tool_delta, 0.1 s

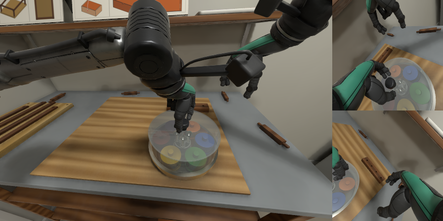R 198 139 305, 0 100 1, -24 -1 97, 71, tips 15 4 124, 24 90 125, 6 89 125, -10 40 66, -22 39 59. L 39 203 233, 0 100 0, -43 0 -90, 43, tips 15 -18 125, 24 -76 126, 6 -75 125, -10 -40 61, -22 -39 55. Base. Camera 329, -2 58 82, 100 4 0

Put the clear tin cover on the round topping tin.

R500500500500500500499t500500500i500500500m500500500r500500500l500500500 L493503480500500500505t500505500i500496500m500496500r500500502l501500503 B500500500
